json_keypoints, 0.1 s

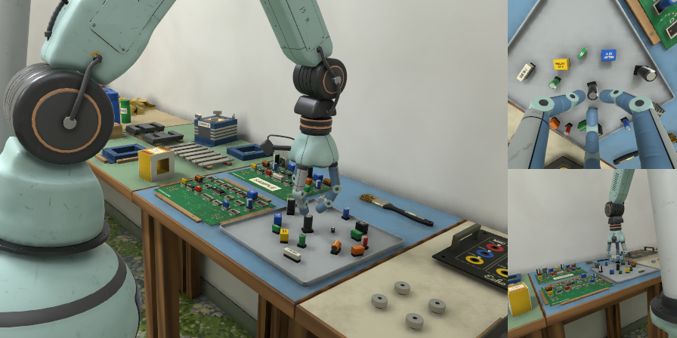R 411 26 62, 0 0 -100, 90 44 0, 24, tips 0 -20 146, 18 10 146, -18 10 147. Base. Camera -108 -641 411, 48 82 -31, 87 -49 3
{"arm": {"points": [411.1, 26.4, 182.2, 391.1, 16.5, 62.3, 430.7, 36.0, 62.2], "thumb": [0.0, -19.8, 146.4], "index": [17.5, 10.3, 146.4], "middle": [-17.5, 9.7, 146.6]}, "base": [0.0, 0.0, 0.000]}

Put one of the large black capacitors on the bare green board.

{"arm": {"points": [411.4, 26.9, 173.2, 391.6, 16.8, 53.2, 431.0, 36.5, 53.2], "thumb": [0.0, -20.5, 146.5], "index": [17.3, 10.3, 146.4], "middle": [-17.8, 10.0, 146.7]}}
